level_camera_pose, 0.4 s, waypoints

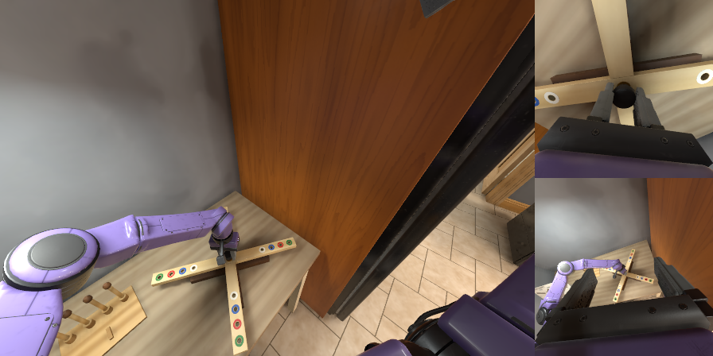R 171 -42 278, -61 61 50, 72 15 68, 94. L -151 668 350, 0 100 -1, -100 0 6, 34. Base. Camera 1565, 0 63 78, 100 0 0
R543490320439561550572515568094 L462667338500600499400500506034 B500500500

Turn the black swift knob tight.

L462667338500600500400500507045
